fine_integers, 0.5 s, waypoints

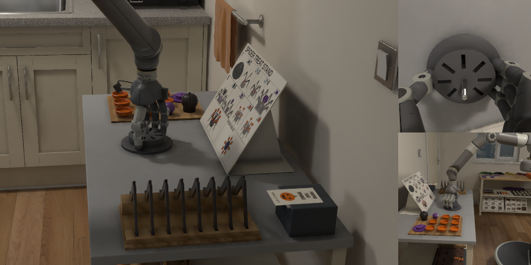R 671 257 36, 0 1 -100, 19 98 1, 106, tips 0 -65 176, 30 55 179, 0 64 179, -30 57 179. Base. Camera 1030 -1560 781, -10 92 -37, 99 12 3
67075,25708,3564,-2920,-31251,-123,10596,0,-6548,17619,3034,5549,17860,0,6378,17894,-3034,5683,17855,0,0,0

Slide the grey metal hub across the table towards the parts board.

66918,25187,7938,-2887,-31307,-15,12921,0,-7957,17605,3034,7316,17862,0,7943,17901,-3034,7353,17858,0,0,0
